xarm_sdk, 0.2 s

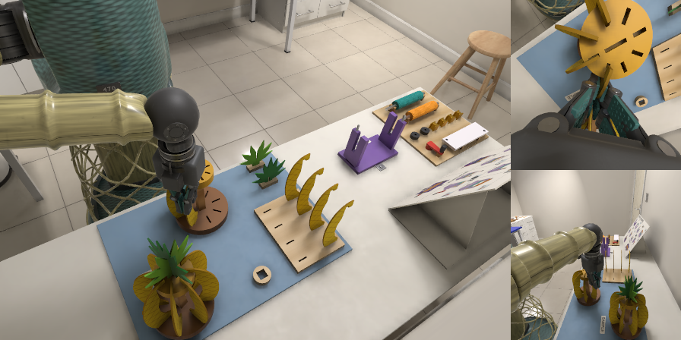R 607 103 149, 1 0 -100, 57 82 0, 2. Camera 1047 52 760, -59 27 -76, 36 93 5
arm.set_servo_cartesian([607.1, 102.7, 149.0, 179.7, 0.3, 145.3])
arm.set_gripper_position(17)

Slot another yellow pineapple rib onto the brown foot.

arm.set_servo_cartesian([606.8, 103.4, 146.8, 179.4, 0.7, 145.3])
arm.set_gripper_position(0)
